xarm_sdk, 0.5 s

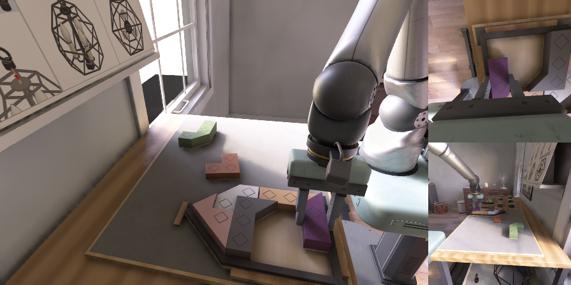R 301 394 46, 0 13 -99, 100 0 0, 38. Base. Camera 394 724 392, 21 -83 -53, -97 -23 -2
arm.set_servo_cartesian([301.0, 394.4, 46.5, 179.9, -7.3, 90.1])
arm.set_gripper_position(296)
base.move(0.0, 0.0, 0.0)

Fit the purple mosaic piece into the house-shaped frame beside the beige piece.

arm.set_servo_cartesian([299.5, 393.4, 42.1, 179.9, -7.4, 90.1])
arm.set_gripper_position(233)
base.move(0.0, -0.2, 0.0)
